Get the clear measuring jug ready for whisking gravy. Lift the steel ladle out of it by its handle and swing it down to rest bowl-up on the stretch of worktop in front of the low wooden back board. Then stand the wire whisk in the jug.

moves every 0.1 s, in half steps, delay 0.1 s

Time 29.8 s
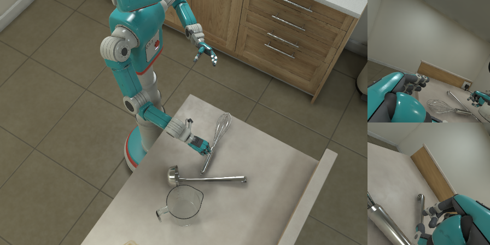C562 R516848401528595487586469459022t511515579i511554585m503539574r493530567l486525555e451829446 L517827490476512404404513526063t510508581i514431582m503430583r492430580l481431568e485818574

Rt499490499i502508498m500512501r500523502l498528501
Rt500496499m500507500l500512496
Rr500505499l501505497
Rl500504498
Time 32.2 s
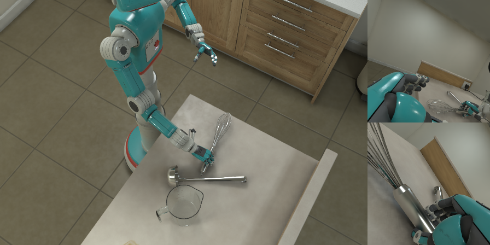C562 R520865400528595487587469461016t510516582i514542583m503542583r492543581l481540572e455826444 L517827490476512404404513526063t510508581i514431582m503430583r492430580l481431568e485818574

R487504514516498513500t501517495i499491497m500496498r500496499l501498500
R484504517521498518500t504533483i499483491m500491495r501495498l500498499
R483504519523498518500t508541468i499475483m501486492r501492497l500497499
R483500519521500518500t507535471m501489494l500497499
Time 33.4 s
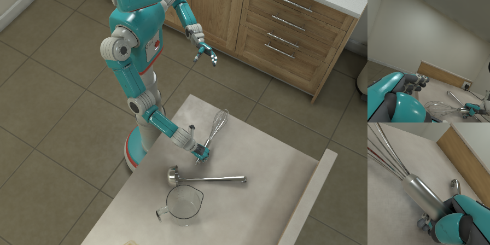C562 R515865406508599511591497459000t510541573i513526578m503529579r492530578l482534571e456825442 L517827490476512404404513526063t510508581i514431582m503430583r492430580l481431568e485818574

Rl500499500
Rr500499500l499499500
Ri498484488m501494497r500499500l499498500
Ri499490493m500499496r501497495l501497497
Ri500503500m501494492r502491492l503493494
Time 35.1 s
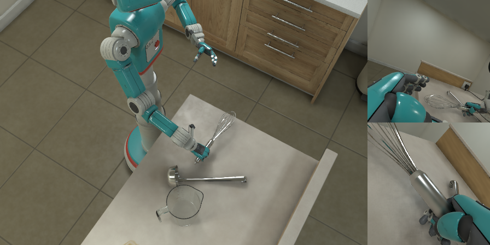C562 R515864405508599511591497459000t511549570i513531576m504523561r495517549l484529567e455825442 L517827490476512404404513526063t510508581i514431582m503430583r492430580l481431568e485818574

R497480501t501500500i500501499m500497489r499503494
R497456501
R496424498496500500500
R495398496492498503500m500498489r500504495
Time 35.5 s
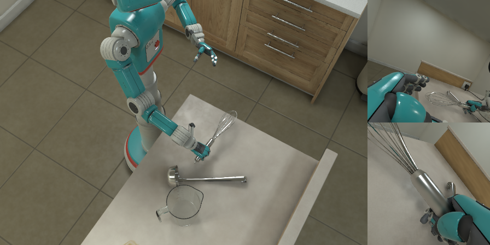C562 R515862405508599511591497459000t511550569i514531574m504524559r494520544l484529567e455825442 L517827490476512404404513526063t510508581i514431582m503430583r492430580l481431568e485818574

R496384489483496510500i500502499
R495378481472492514500
R494378473464490517500i500502498m500499489r500503497
R491380470460490522500t500498502i500502499
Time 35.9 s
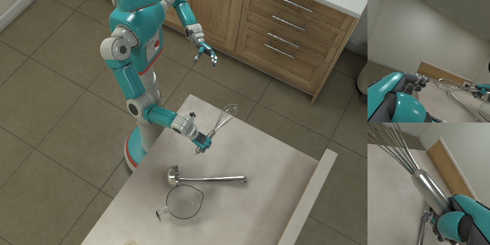C562 R514837402502600498593498462000t512550568i514532573m504524556r494521542l484529567e456820437 L517827490476512404404513526063t510508581i514431582m503430583r492430580l481431568e485818574

R490384467456488522500l502499499
R491392466453488523500
R491400466453488523500
R491408466455488524500
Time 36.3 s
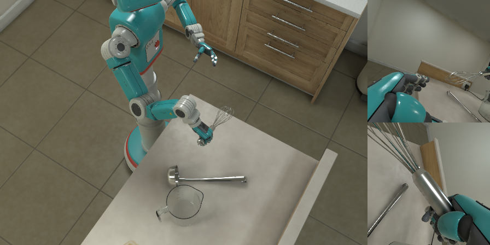C562 R513815396489595471595502469000t512551568i514533572m504524555r494522543l484528567e461808429 L517827490476512404404513526063t510508581i514431582m503430583r492430580l481431568e485818575

R491414466453488523500
R491422466452488525500
R489428465452488525500
R490434463453486523500
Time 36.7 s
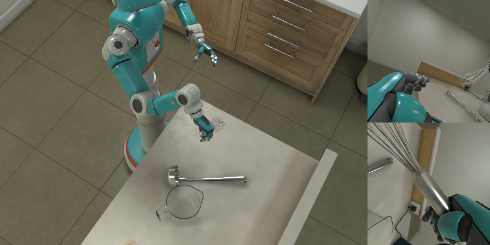C562 R511793386475572436596512476000t512551568i514533572m504524555r494522543l485528566e463796425 L517827490476512404404513526063t510508581i514431582m503430583r492430580l481431568e485818575

R490442463453486523500
R489450465453488523500
R489456465453488523500
R490462463453488523500
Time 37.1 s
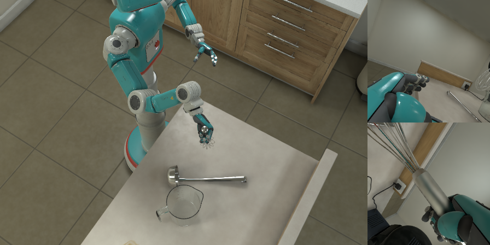C562 R509780377472541413595522480000t512551568i514533572m504524555r494522543l485528566e461791422 L517827490476512404404513526063t510508581i514431582m503430583r492430580l481431568e485818575

R490470463452488525500
R488480462454488526500
R487496464457488523500
R488510467461488520500
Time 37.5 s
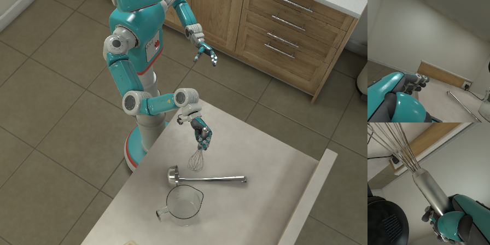C562 R507773368476503403592533479000t512551568i514533572m504524555r494522543l485528566e457790420 L517827490476512404404513526063t510508581i514431582m503430583r492430580l481431568e485818575

R491516476470492515500
R494514484478494510500
R496506494
hold
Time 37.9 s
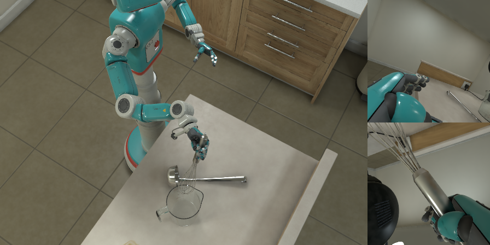C562 R506774363483480404589538476000t512551568i514533572m504524555r494522543l485528566e451793419 L517827489476512404404513526063t510508581i514431582m503430583r492430580l481431568e485818575

R498498504498500499500
hold
R497498503500500500500
hold
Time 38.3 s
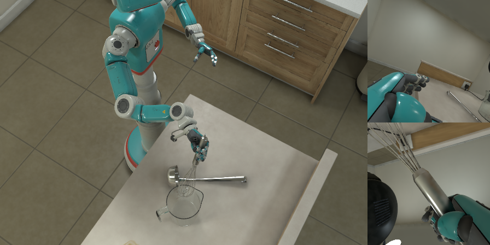C562 R506775362484476404589539476000t512551568i514533572m504524555r494522543l485528566e450793419 L517827490476512404404513526063t510508581i514431582m503430583r492430580l481431568e485818575

R497500503
R492514499494500499500
R487532494487500501500
R482558490492500499500
R484578487502500496500
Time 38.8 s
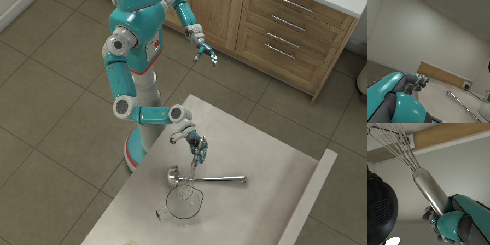C562 R505778361484472405589538474000t512551568i514533572m504524555r494522543l485528566e448796419 L517827490476512404404513526063t510508581i514431582m503430583r492430580l481431568e485818575

R485586485507500494500
R488586486509500495500
R491582490506500496500
R492576494503500497500
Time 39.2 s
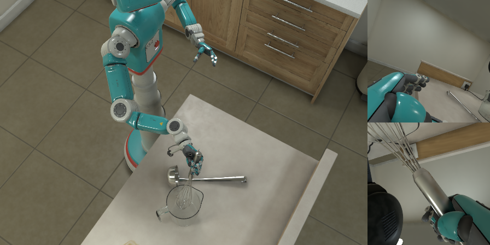C562 R502794358484474405590536475000t512551568i514533572m504524555r494522543l485528566e445802420 L517827489476512404404513526063t510508581i514431582m503430583r492430580l481431568e485818574

R494564498500500500500
R497552501497500503500
R500540504497500503500
R499530506495500502500
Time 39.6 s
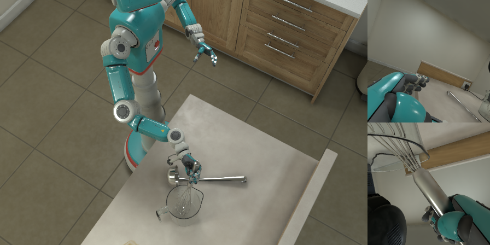C562 R501811356484476404590535475000t512551568i514533572m504524555r494522543l485528566e446808423 L517827490476512404404513526063t510508581i514431582m503430583r492430580l481431568e485818574

R498516506
R498504504499500502500
hold
hold
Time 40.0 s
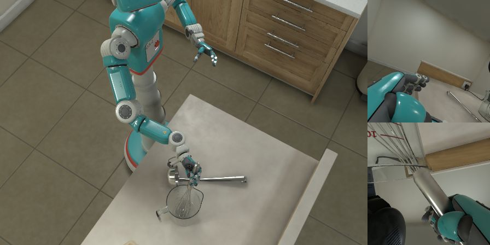C562 R501815357484473405590536475000t512551568i514533572m504524555r494522543l485528566e447810424 L517827490476512404404513526063t510508581i514431582m503430583r492430580l481431568e485818575

hold
hold
R496496505
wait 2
R498496504
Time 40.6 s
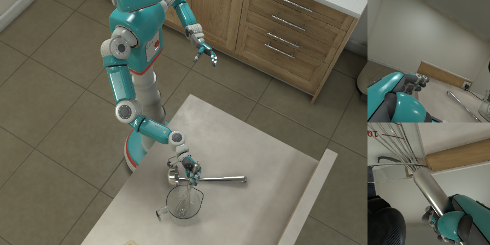C562 R501815357484473405590536475000t512551568i514533572m504524555r494522543l485528566e447810424 L517827490476512404404513526063t510508581i514431582m503430583r492430580l481431568e485818574

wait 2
Rt500499501i500501500m500499495r500501498
Rt499499501i501501500m500500499r500501500l501500500
Rt498497501i501503500m500502501r500501501l499502500
Rt497495502i502505501m499503501r499502502l498503501
Rt495484508i502511505m499508509r499504511l497511503
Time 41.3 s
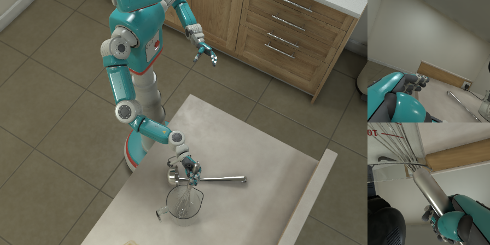C562 R501815357484473405590536475000t513551567i515533571m504525557r494521544l485529567e447810424 L517827490476512404404513526063t510508581i514431582m503430583r492430580l481431568e485818574

R498498504t491458516i503529511m499519519r497524531l499526506
Rt492445516i502537509m498524522r498538532l502533502
Rt495439510i497533502m498526517r497534523l501522500
Rt500470501i497508499m500518508r500518507l501507498
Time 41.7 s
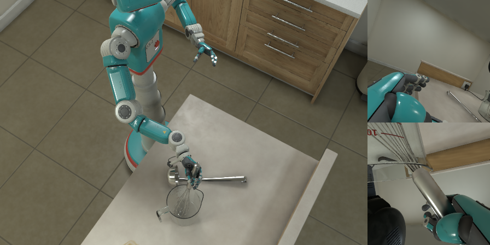C562 R501815357484473405590536475012t509526581i519558582m502539575r492539573l481553573e447810424 L517827490476512404404513526063t510508581i514431582m503430583r492430580l481431568e485818574

Rt502496499i498493501m500511503r501505501l499500500
Ri499489502m500506501r501502500
Rt501506500
Rm501502500
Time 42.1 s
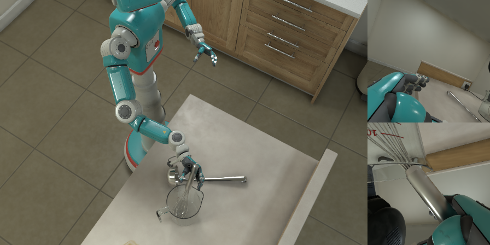C562 R501815357484473405590536475052t508499582i515563582m502558583r492558580l482559572e447810424 L517827490476512404404513526063t510508581i514431582m503430583r492430580l481431568e485818574

hold
R500500511498500499500t501500500i499499500
R502504527t501500500
R505506548
